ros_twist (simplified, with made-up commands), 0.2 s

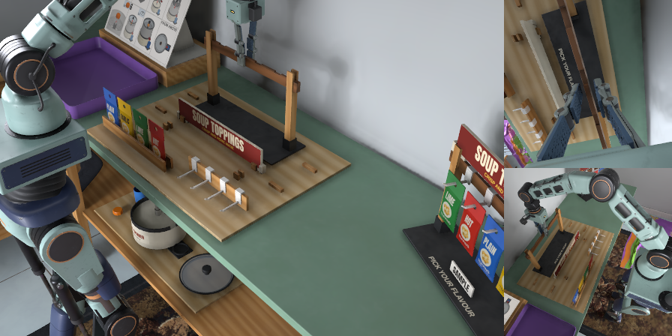R 664 1 240, 1 0 -100, 100 2 1, 24. Base. Camera -392 -1250 1050, 53 61 -59, 76 -65 0

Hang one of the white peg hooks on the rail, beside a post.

twist: {linear: {x: 0.000, y: 0.000, z: 0.017}, angular: {x: 0.00, y: 0.00, z: 0.00}}
gripper: {position: 0.026}
cmd_vel: {linear: {x: 0.000, y: 0.000}, angular: {z: 0.00}}
